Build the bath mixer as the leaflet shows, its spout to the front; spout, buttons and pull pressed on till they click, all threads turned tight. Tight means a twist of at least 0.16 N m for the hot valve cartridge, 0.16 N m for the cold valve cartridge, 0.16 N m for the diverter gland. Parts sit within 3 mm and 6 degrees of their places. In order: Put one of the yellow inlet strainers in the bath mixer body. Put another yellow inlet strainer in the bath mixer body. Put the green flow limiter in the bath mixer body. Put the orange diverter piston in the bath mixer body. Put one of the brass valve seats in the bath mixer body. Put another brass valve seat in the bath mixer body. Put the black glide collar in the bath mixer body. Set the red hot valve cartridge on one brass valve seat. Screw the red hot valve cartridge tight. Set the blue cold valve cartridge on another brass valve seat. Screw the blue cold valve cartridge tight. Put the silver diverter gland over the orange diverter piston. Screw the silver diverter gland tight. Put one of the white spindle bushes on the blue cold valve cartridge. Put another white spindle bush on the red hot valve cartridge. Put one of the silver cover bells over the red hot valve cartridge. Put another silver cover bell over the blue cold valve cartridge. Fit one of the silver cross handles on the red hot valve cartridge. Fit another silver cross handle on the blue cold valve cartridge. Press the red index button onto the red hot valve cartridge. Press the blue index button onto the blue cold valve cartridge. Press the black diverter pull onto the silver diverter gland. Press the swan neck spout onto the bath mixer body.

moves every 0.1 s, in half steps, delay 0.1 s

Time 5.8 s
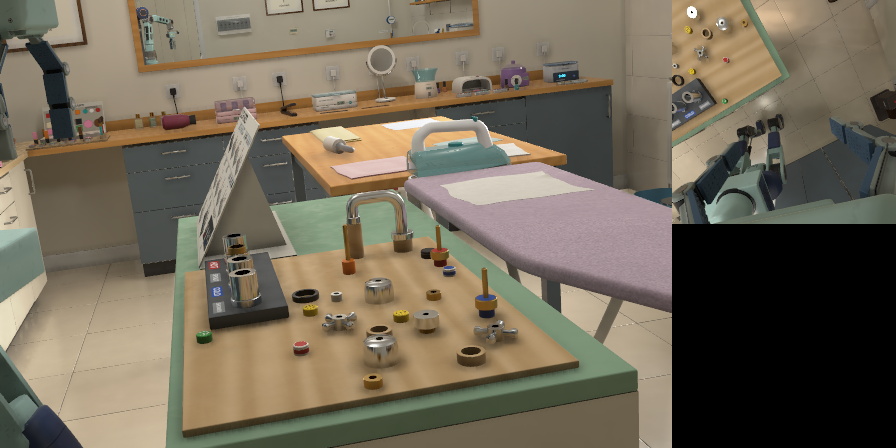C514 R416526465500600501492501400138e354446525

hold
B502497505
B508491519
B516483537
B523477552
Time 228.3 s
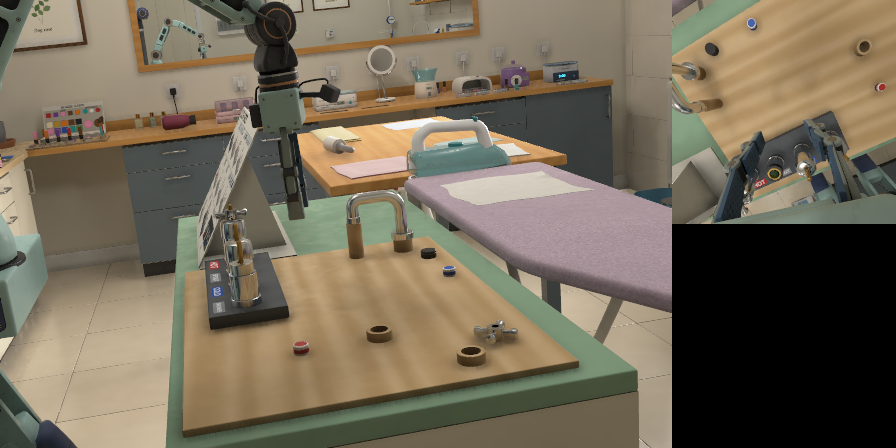C514 R481571564504600500495500400070e407457535

R572520423498512497500
R570522424501512497500
R568522425501512497500
R570524424498512497500
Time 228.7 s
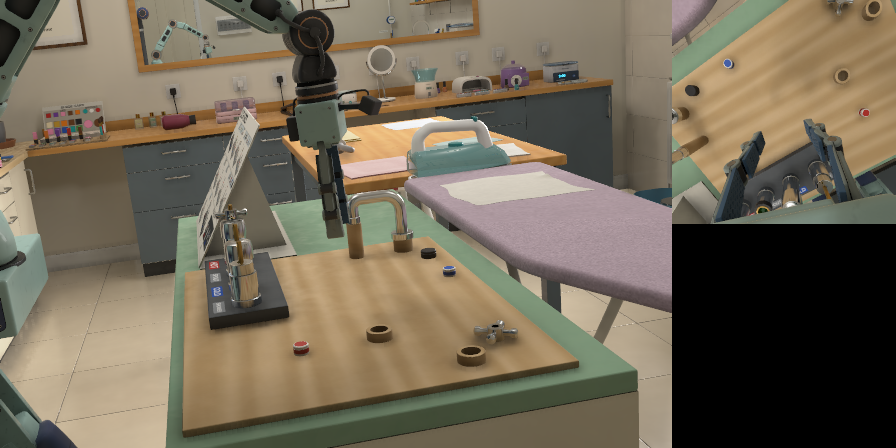C514 R496575547505600500486501401070e417463531

R572526423498510497500
R568526425500510496500
R569526423500512496500
R570526424498512497500
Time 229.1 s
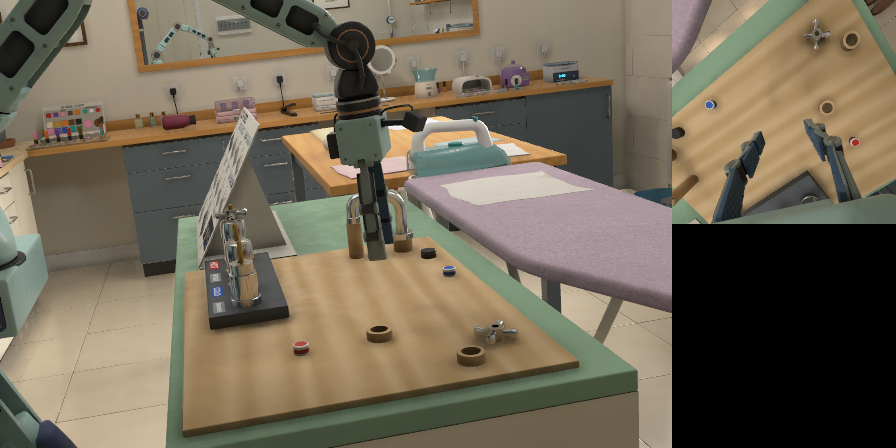C514 R511581531506600499477500403070e428473526

R569528427498512497500
R568528425500512496500
R570528424500512496500
R570530424498512497500
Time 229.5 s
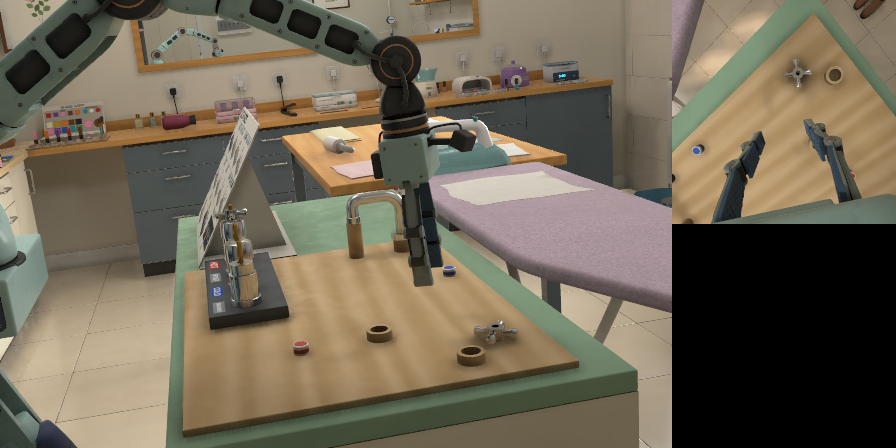C514 R526587515508600498469500405070e439487520

R567532428498510497500
R557530438498508497500
R544524452498506497500
R529518470
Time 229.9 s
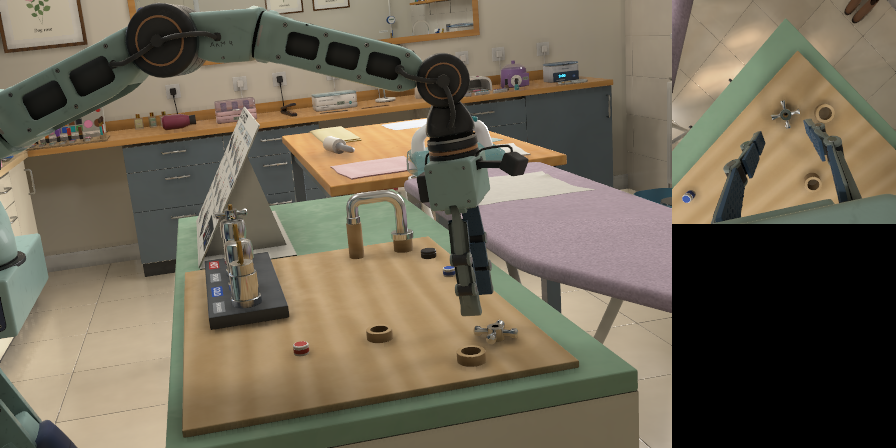C514 R539593501508600496463500407070e447505514

R518512483
R508506493
hold
hold
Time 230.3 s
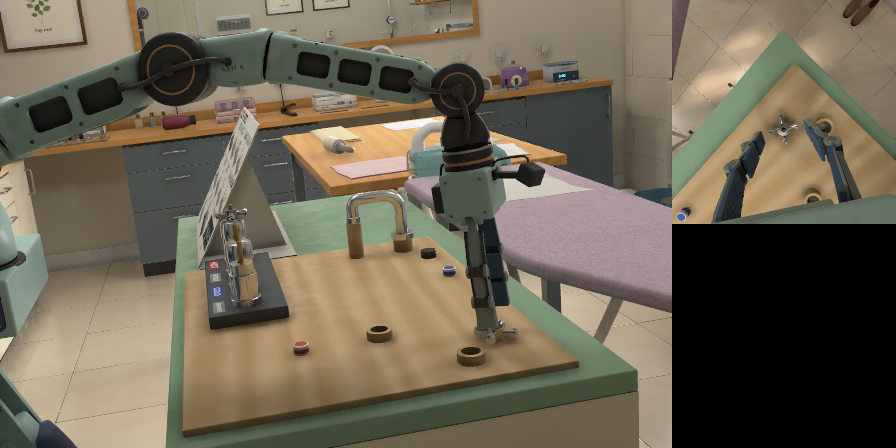C514 R541595499509600496462500407070e449510513

hold
hold
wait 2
R501510502500504500500
R502522503500508500500
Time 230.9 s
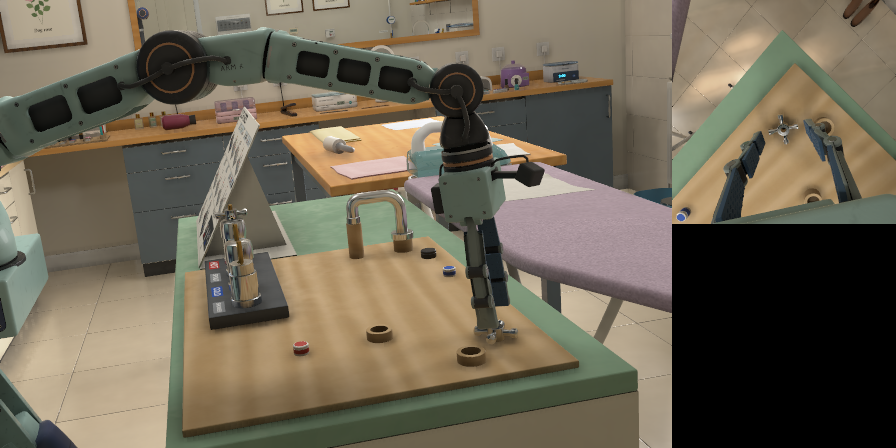C514 R541596499509599496461500408070e449510513

R502526503
R501522502
R500518500
R500516500
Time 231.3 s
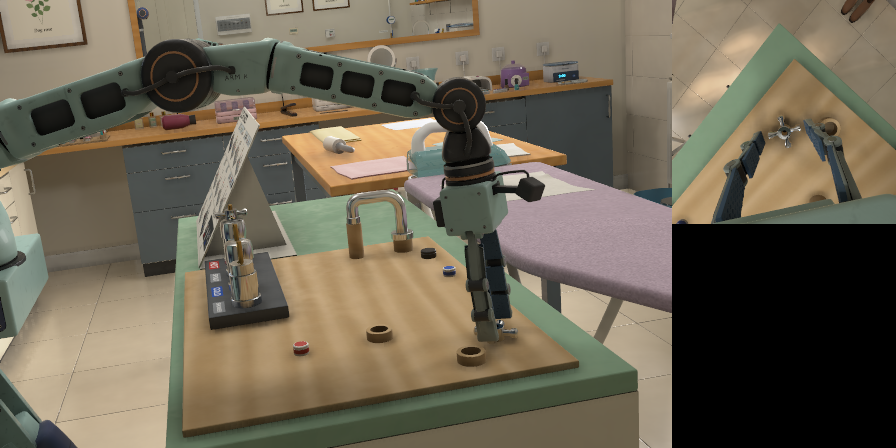C514 R541600499509599496459500409070e450513513

R500510500
R500504500
R500500500502500499478
hold
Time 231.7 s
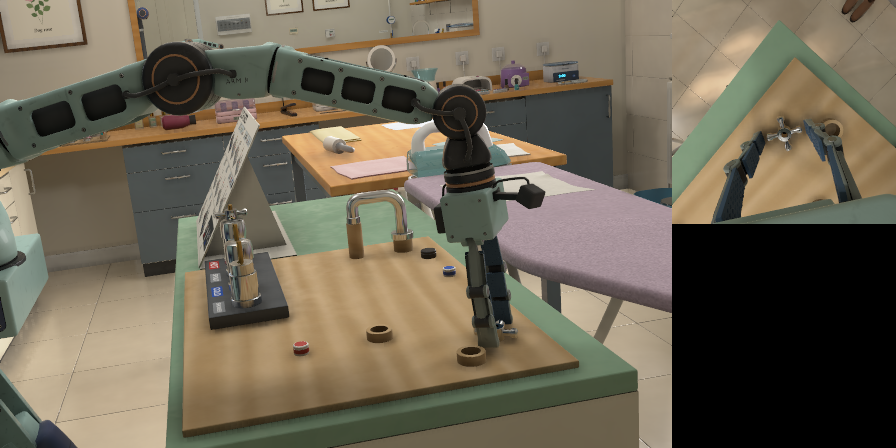C514 R541602499509599496459500409069e450513513

hold
hold
hold
hold
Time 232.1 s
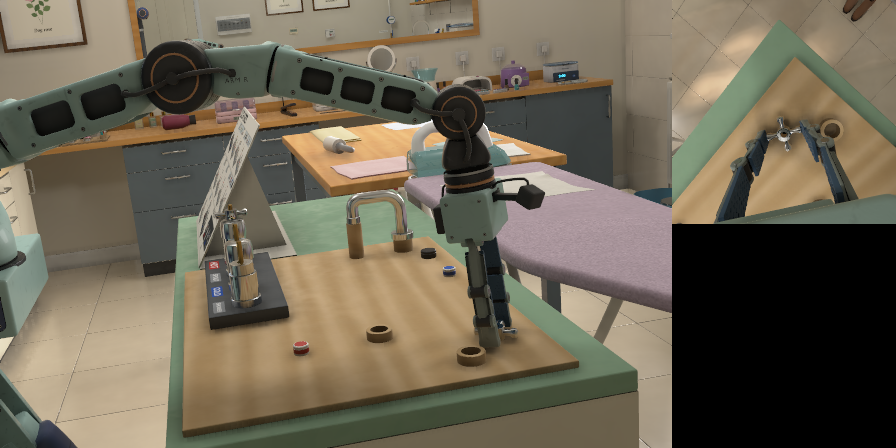C514 R541602499509599496459500409057e450513513

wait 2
R487486510
R472470520500498500500
R450456537499492498500
R429456549498486501500e452386517
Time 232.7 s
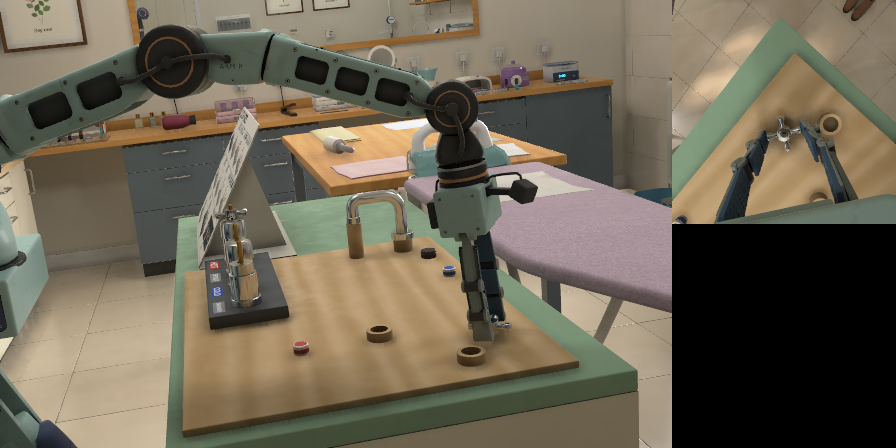C514 R537598502510599496460501408057e445499516

R419456557499484503500
R419458559501482502500
R419460559501484502500
R416460558500484504500
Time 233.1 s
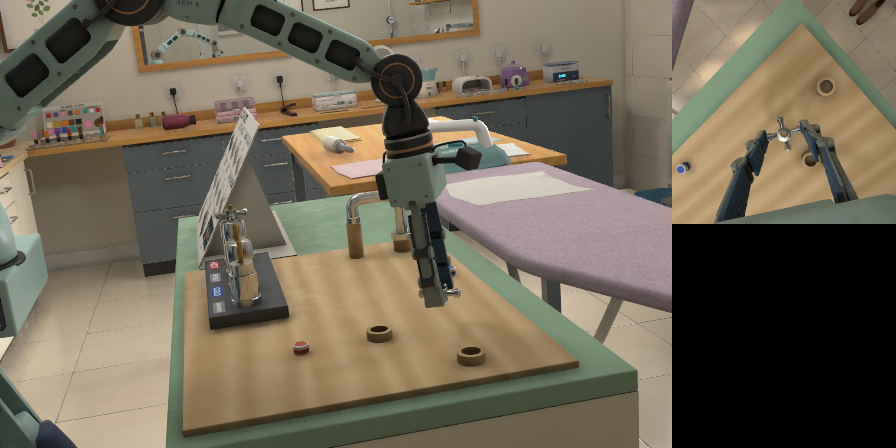C514 R520589514512599497472500404057e432477520

R416462558500484504500
R419462559501484502500
R417462560501484502500
R419464559500484504500
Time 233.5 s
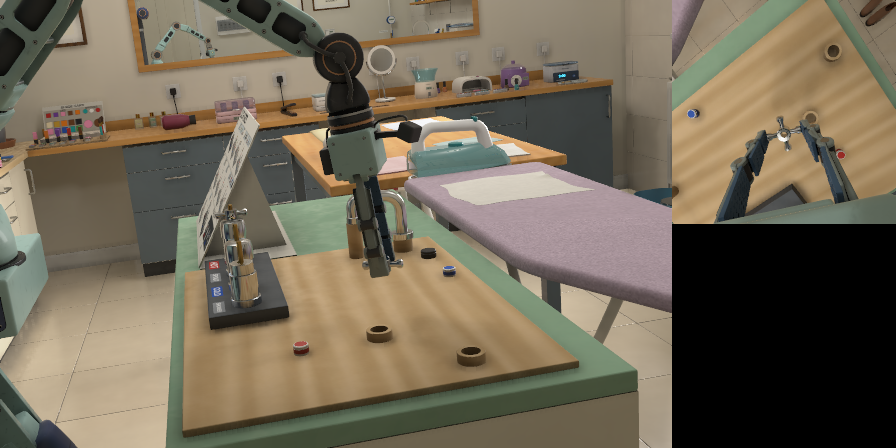C514 R502580527512599498484500401057e418463524

R419466559499484503500
R419466559499484503500
R417466560501482502500
R417470560501484502500
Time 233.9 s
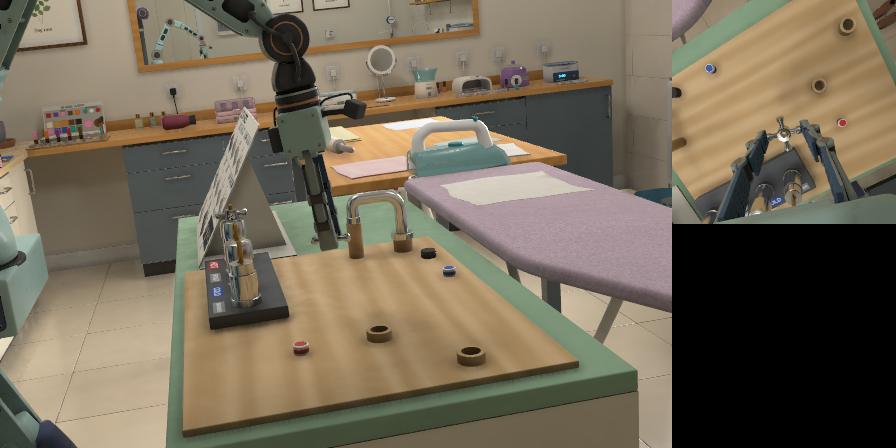C514 R484573540512599499496500400057e402454527

R417472560501484502500
R416472563499484503500
R416474563500484504500
R417480560502484503500
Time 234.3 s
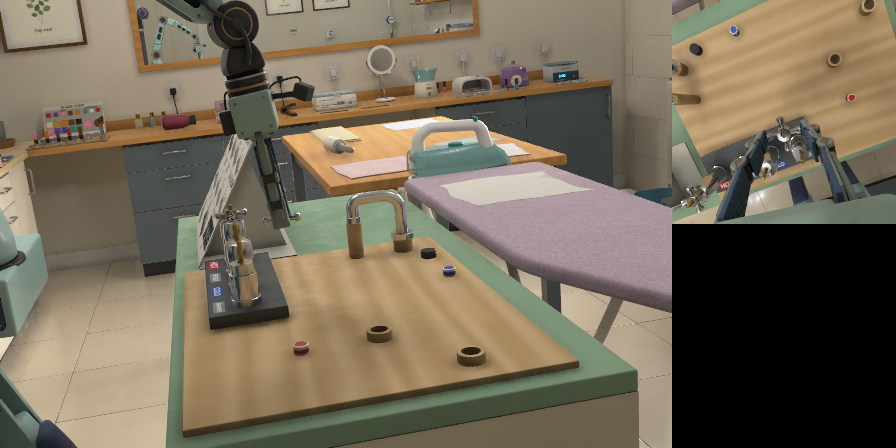C514 R466567553511599500508499400057e387448528

R430490551501488502500
R445498540501490502500
R466508526
R484512512
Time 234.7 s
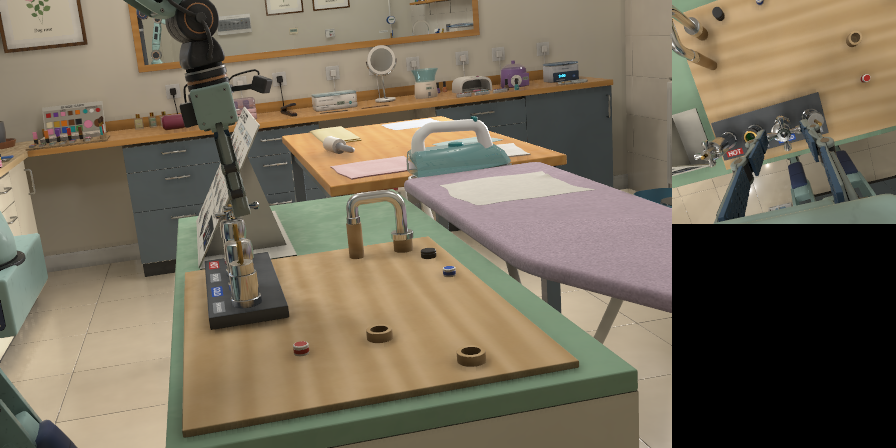C514 R452565563511599502517500402057e379446529

R496510505
hold
hold
hold
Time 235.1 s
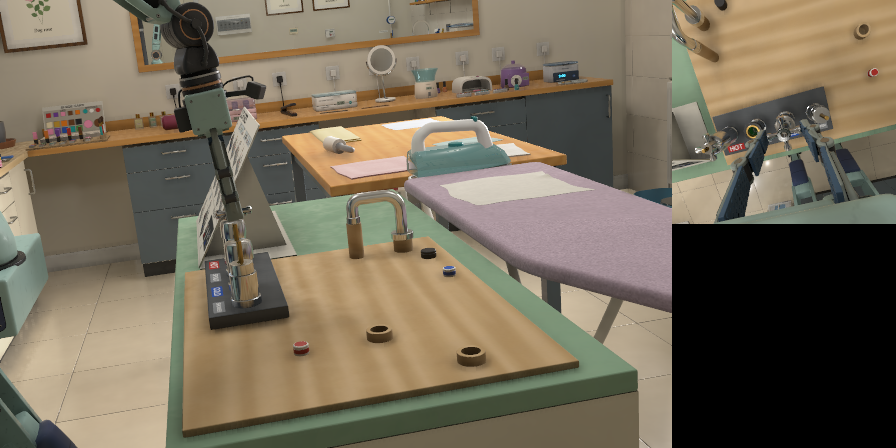C514 R451567564510599502517500401057e380446529

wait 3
R499506498
R499514498
R499518498
R500516500
R500508500
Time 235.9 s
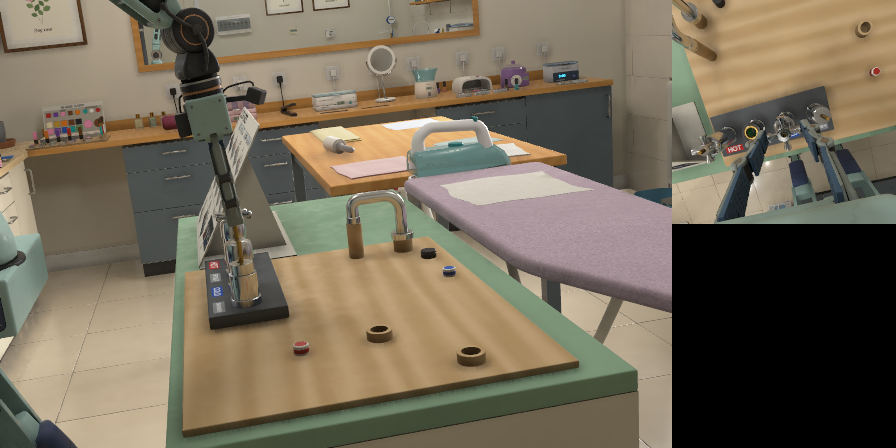C514 R451570563510599502517500401057e382447529

hold
hold
R500516500
R500532500
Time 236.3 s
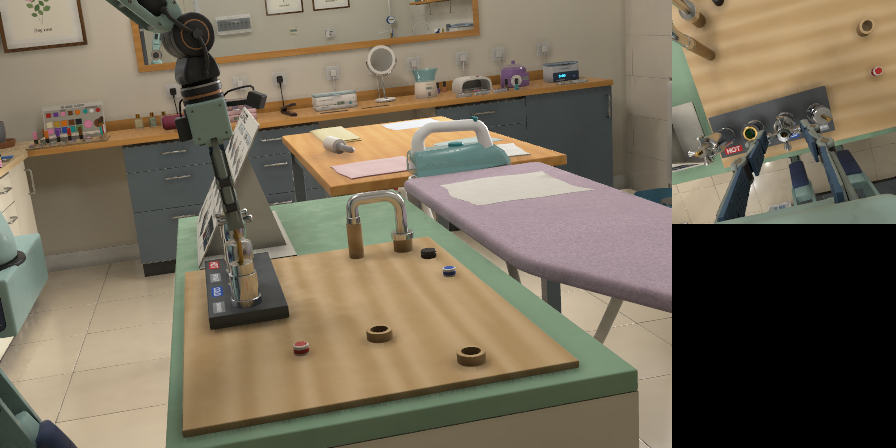C514 R451570563510599502517500401057e383447530

R500530500
R498516501
R500506500
R500502500
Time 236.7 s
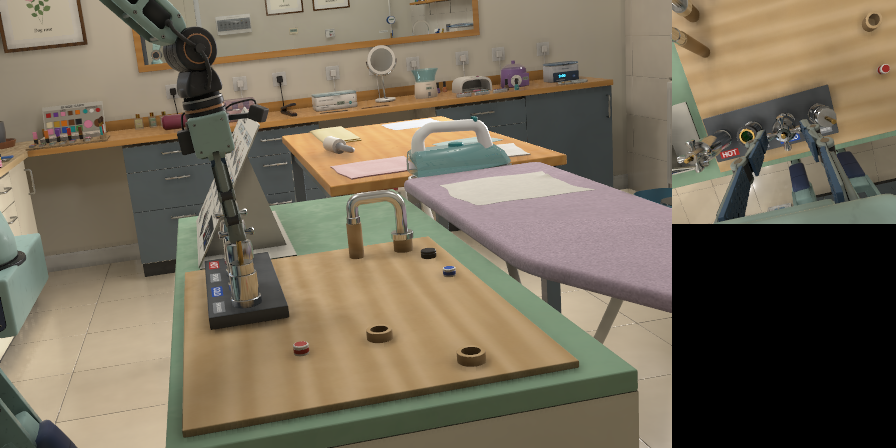C514 R450576563510599502517500401057e386448531

hold
hold
R500500500500500500513
hold
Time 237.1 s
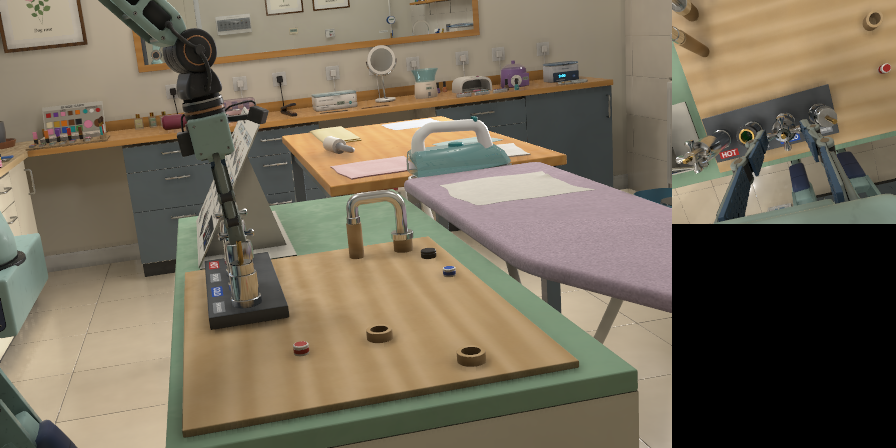C514 R451576563510599502517500401060e386448531

hold
hold
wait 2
R500476500
R503454494
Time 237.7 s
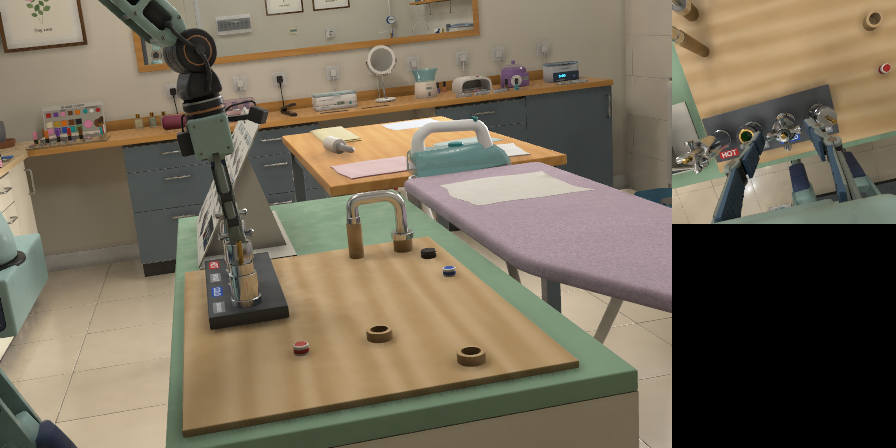C514 R450576563510599502517500401070e385447530

R514452464499502503500
R530462431498502505500
R540482407
R541500401499502503500
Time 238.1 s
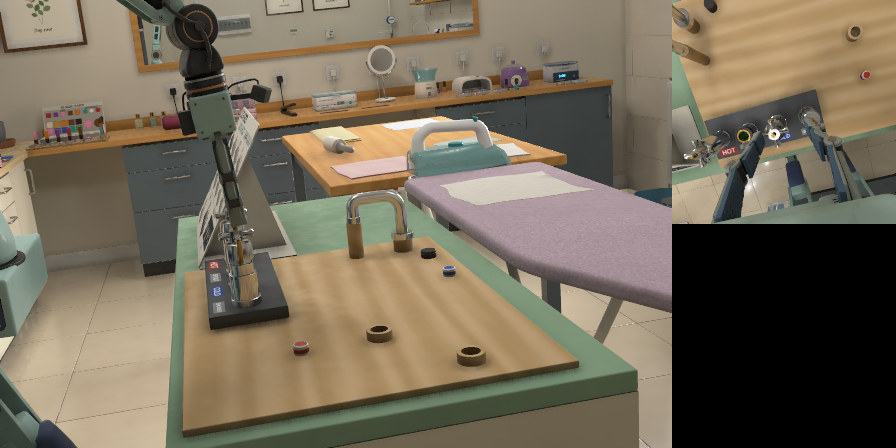C514 R455566554508600502516501401070e382446527

R542516399497502504500
R542524403497502504471
R542530403497502504500
R539536405497502504500
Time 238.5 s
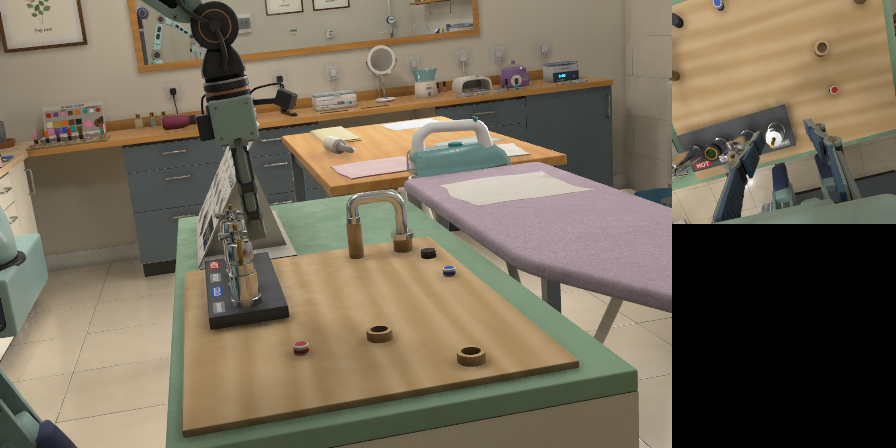C514 R464570532505600501515501401067e391449523

R539546405497502504500
R538552412499502503500
R535562419499502503500
R529568429497502504500
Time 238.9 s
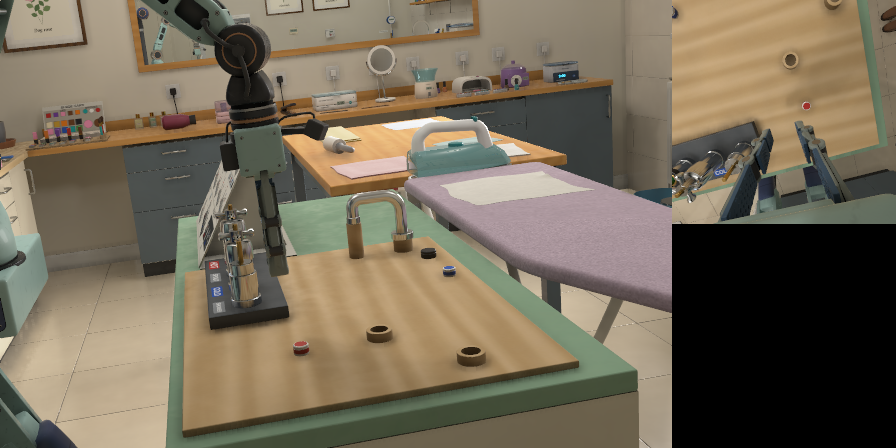C514 R473580513502600501514501401041e405455517

R522568449
R513560470
R507544487
R502526495
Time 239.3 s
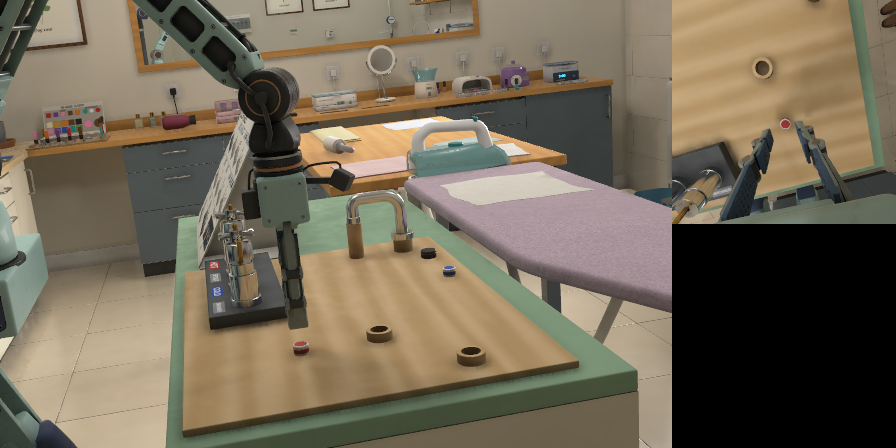C514 R476594503500600501513501401041e416462513

R500512500
hold
hold
hold
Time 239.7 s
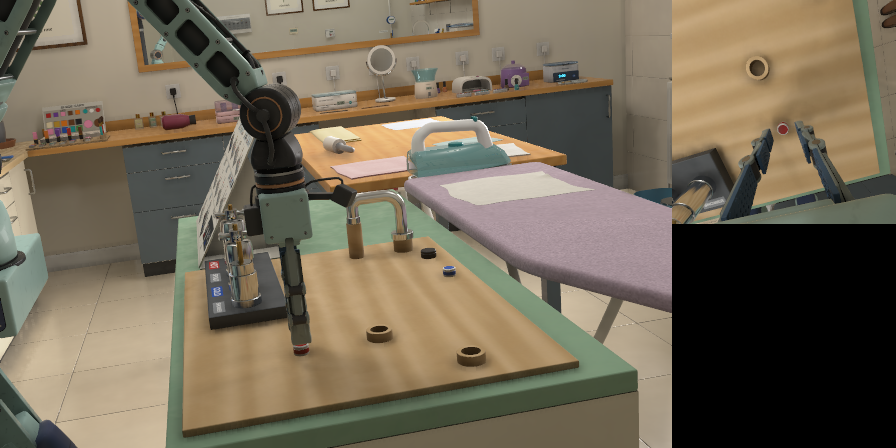C514 R477596503500600500513500401041e416463513

hold
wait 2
R500510500
R499522503
R499528503
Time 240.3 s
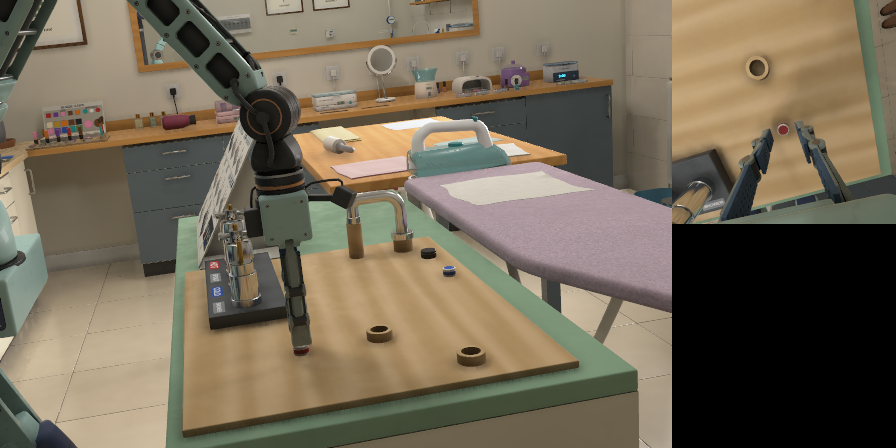C514 R477598503500600500513500401041e418464513

R501524502
R500514500
hold
R500500500
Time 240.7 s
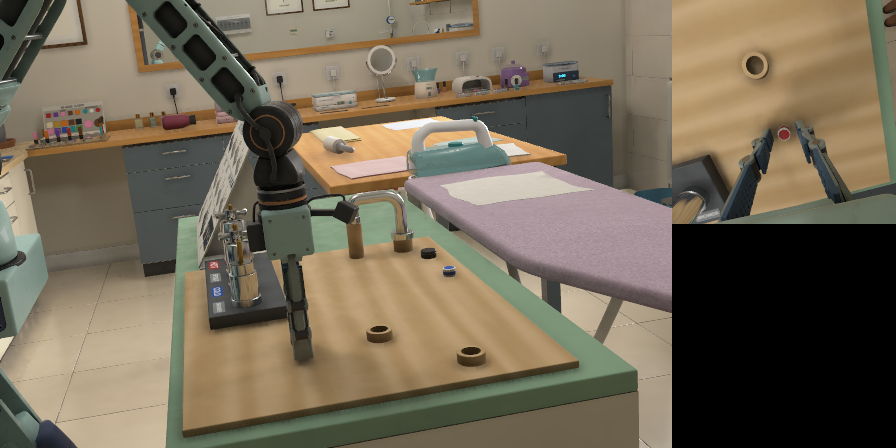C514 R477602503500600500513500401041e419465512

R500500500500500500471
hold
hold
hold
hold
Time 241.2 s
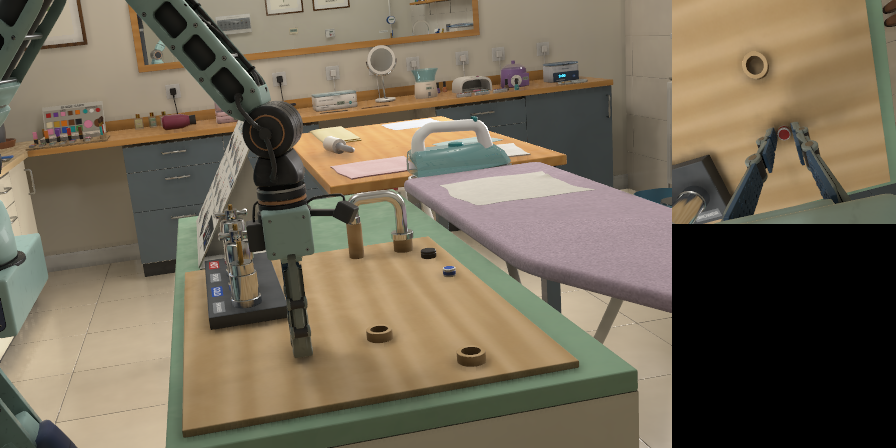C514 R477602503500600500513500401020e420465513

hold
hold
R500500500500500500490
hold
hold
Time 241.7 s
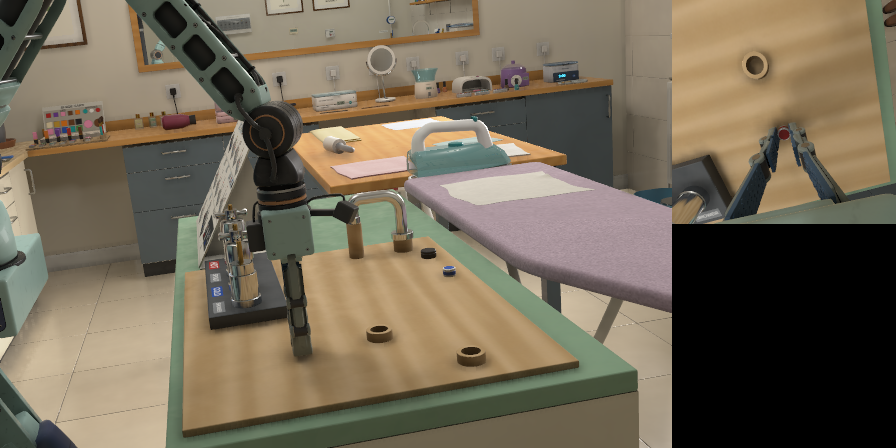C514 R477602503500600500513500401019e420465513

hold
hold
R498480508
R494460522
R483444548
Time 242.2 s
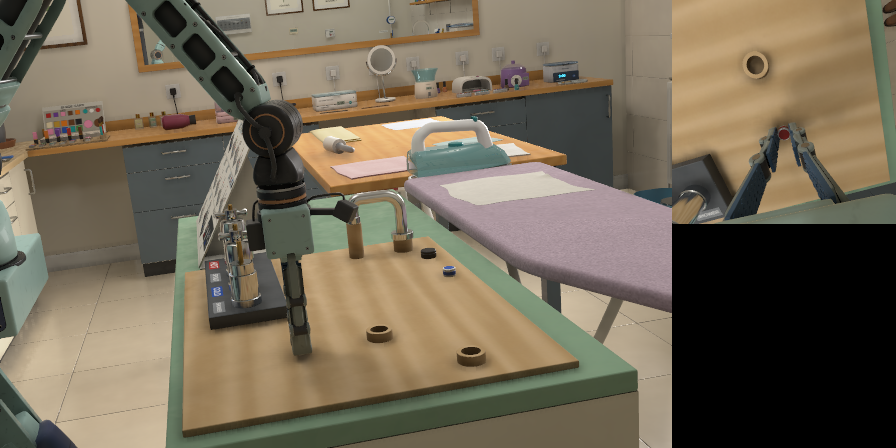C514 R477599504501600500513500401019e417463514

R478438572
R473440584
R472444589
R471448592
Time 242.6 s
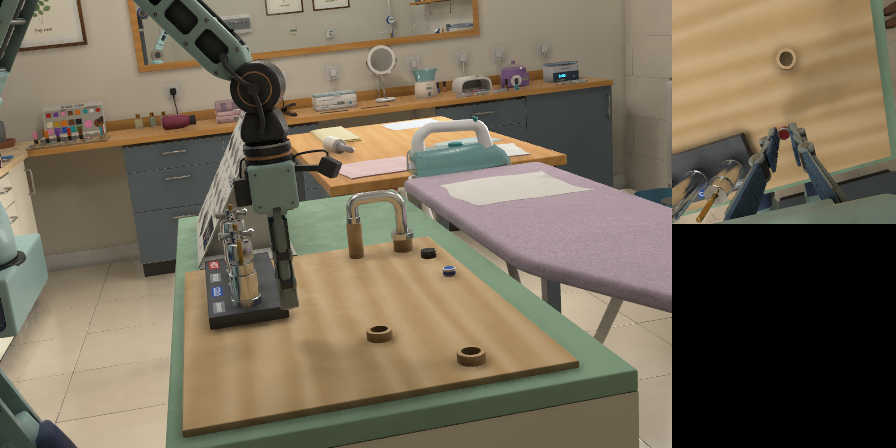C514 R471586520501600500513499401019e405455522

R470450594
R469454593
R472456594
R470458594
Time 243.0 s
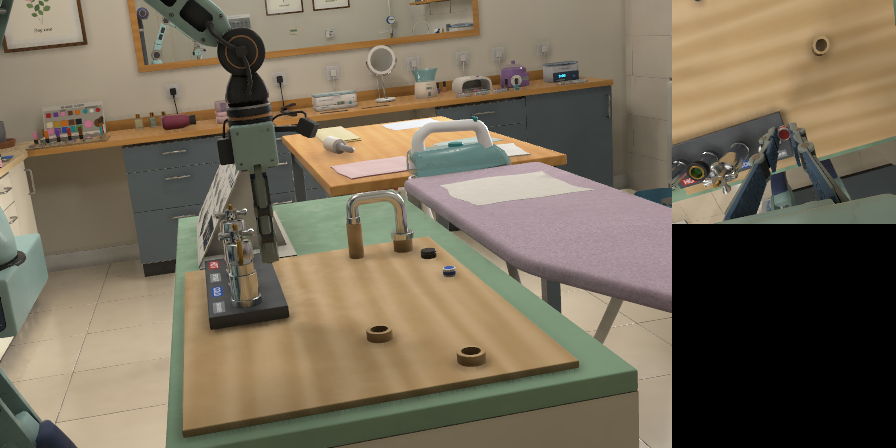C514 R465575540501600499513499401019e395451528

R470460597
R470462597
R470464597
R468468598
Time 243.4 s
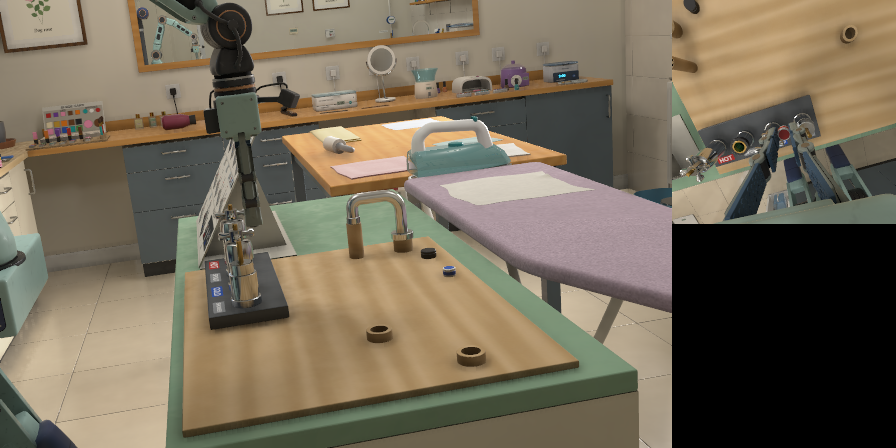C514 R458567561501600499513499401019e389449532

R471470599
R468474603503500501500
R468480603
R468490603
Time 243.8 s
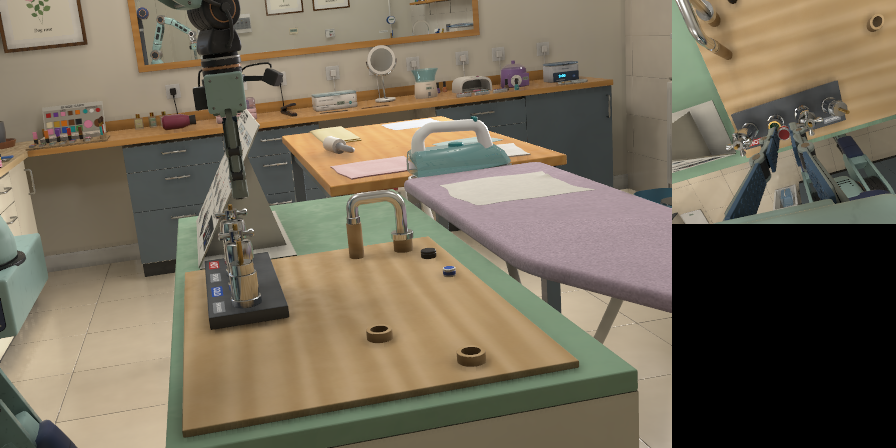C514 R451560582500600499513499401019e388449537

R469502600
R474518581
R482530554
R491532528503500501500
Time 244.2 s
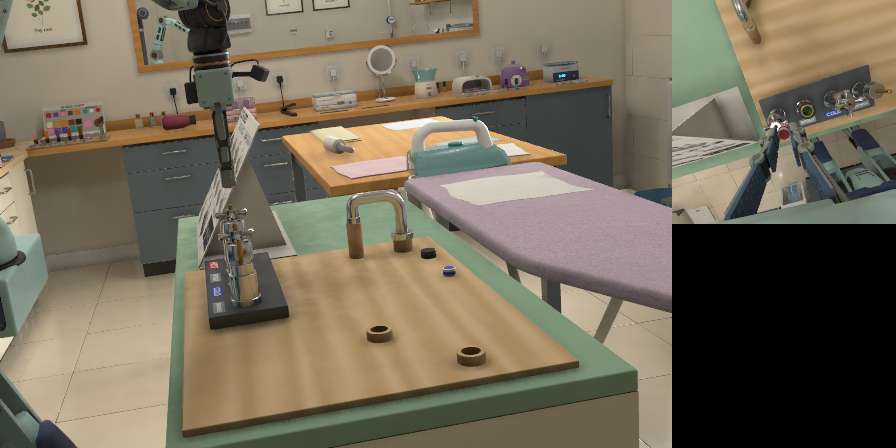C514 R445562601500600499513499401019e392452545

R496524509
R498512501
R500504500
hold
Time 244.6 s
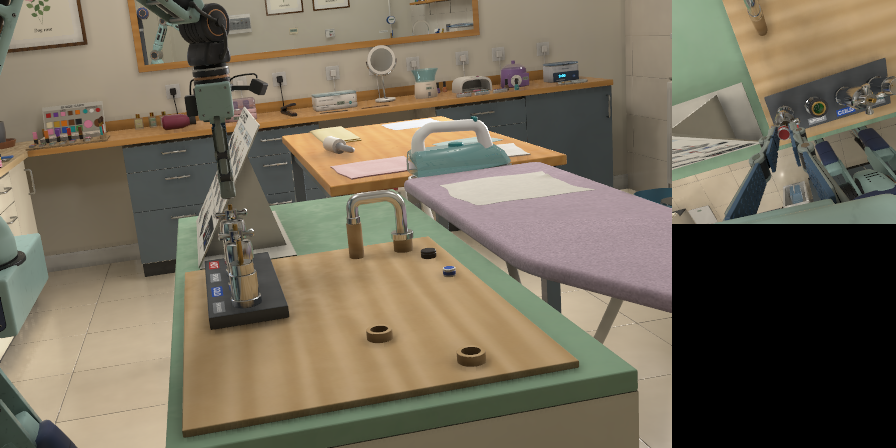C514 R444566603500600500513500401019e394453546

hold
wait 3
R501508497
R502516495
R503518496
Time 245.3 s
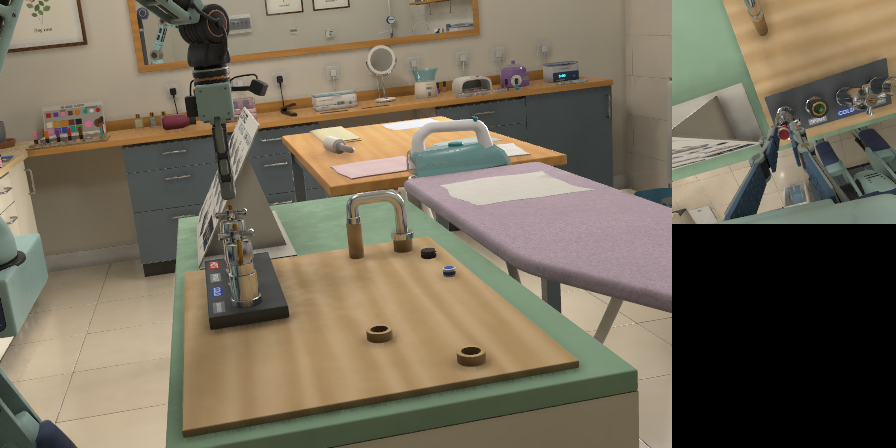C514 R444568603500600500513500401019e394453546

R501516497
hold
R500504500
hold
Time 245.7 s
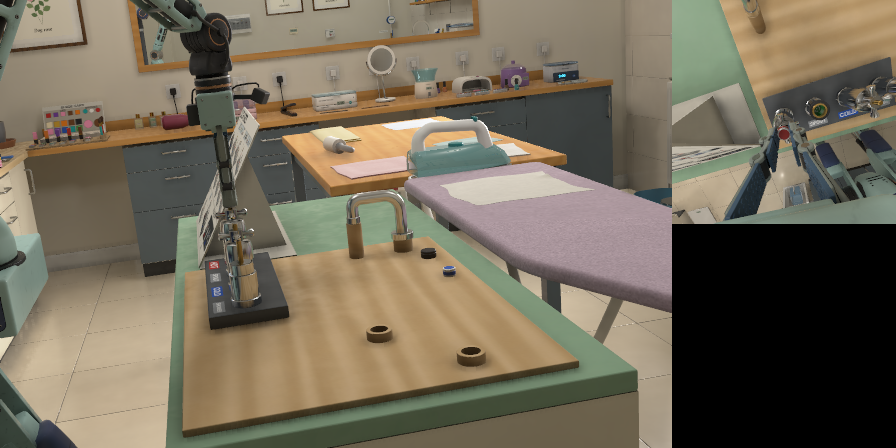C514 R444570603500600500513500401019e395454547

R500500500
hold
R500504500
R500510500
R500514500e511504499
R500514500
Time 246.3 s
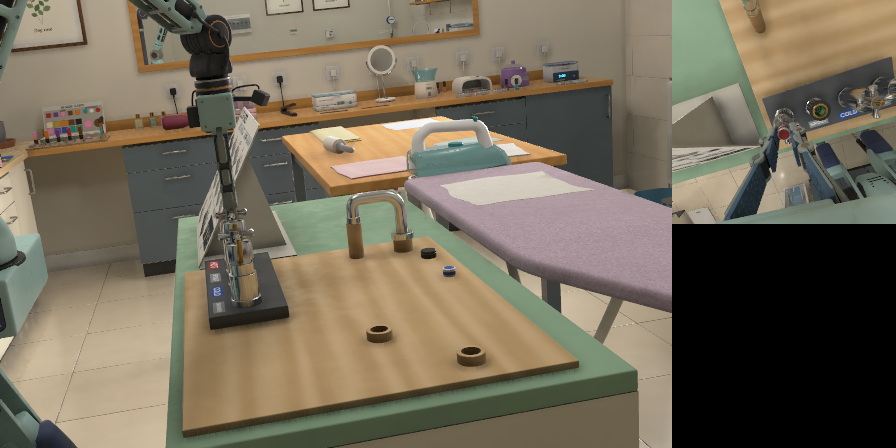C514 R444571603500600500513500401019e396454547

hold
hold
R502504499
R502498499
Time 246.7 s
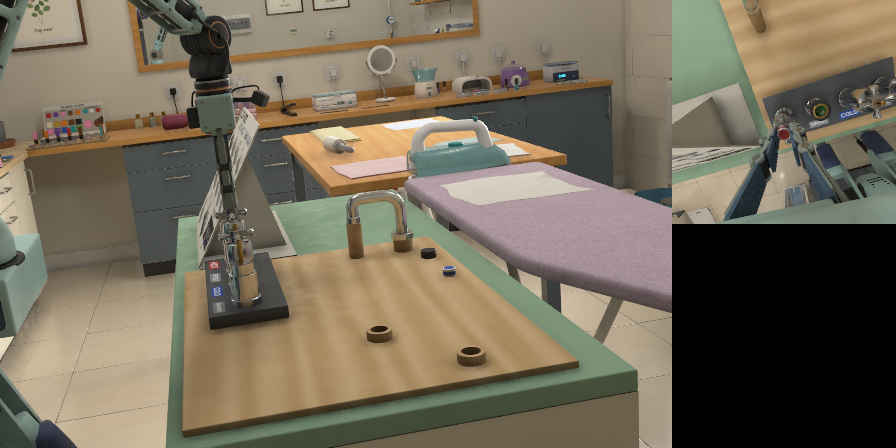C514 R444571603500600500513500401019e396454546

R502496499
hold
hold
R502496499500500500514
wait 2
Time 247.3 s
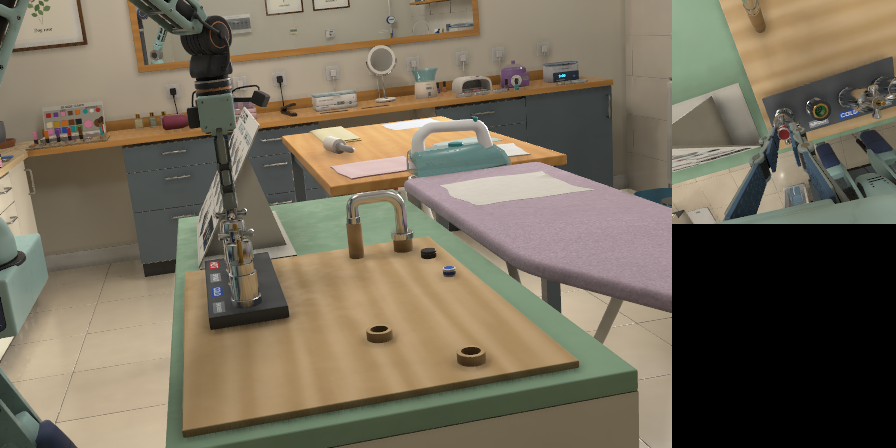C514 R445571603500600500513500401024e396454546

hold
R498500501
hold
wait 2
R500478500500500500508
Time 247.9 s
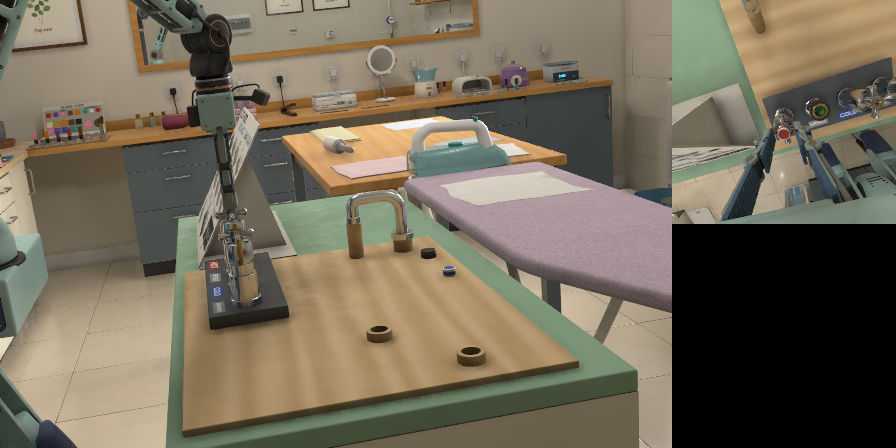C514 R444571603500600500513500401034e396454546

R507458496
R541468484501500497500
R582492470
R602512461499500498500
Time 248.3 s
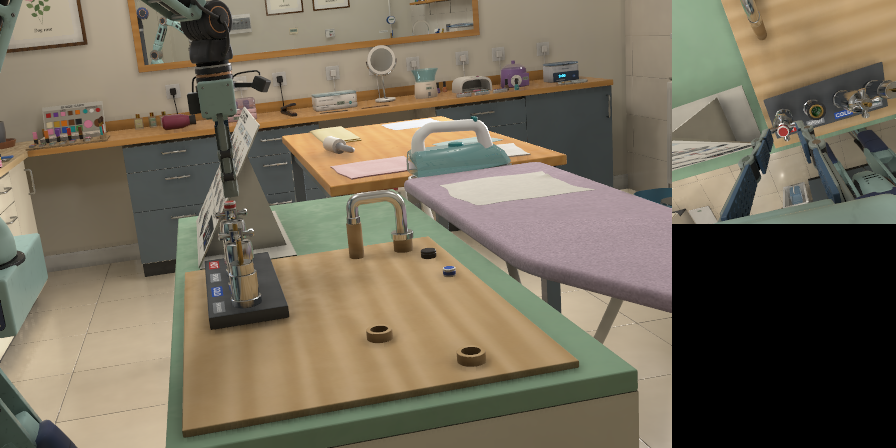C514 R450565601501600500513500401042e397454544

R602522461
R599526463501500497500
R599528463500500496500
R600530462
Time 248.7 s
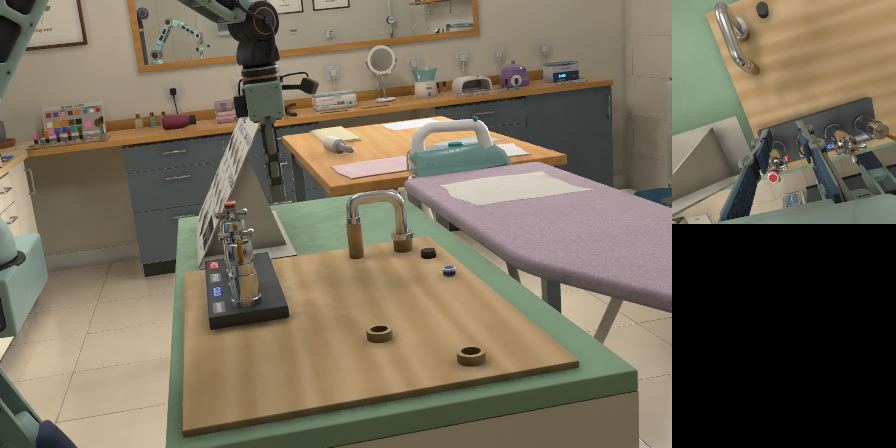C514 R472569593502600500513500401042e410461545

R597530464502500495500
R599534463
R599534463500500496500
R599534463500502496500
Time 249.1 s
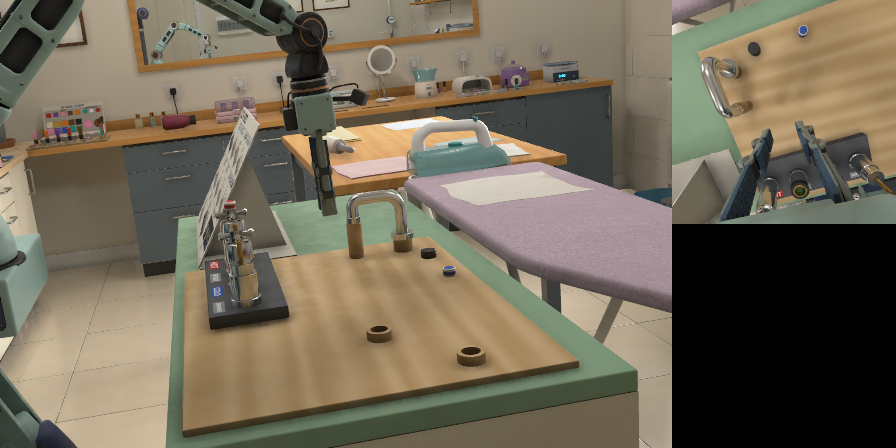C514 R493576585503600501513500401042e423471545

R595534465502500495500
R595536465502500495500
R595538465
R595542465500500496500
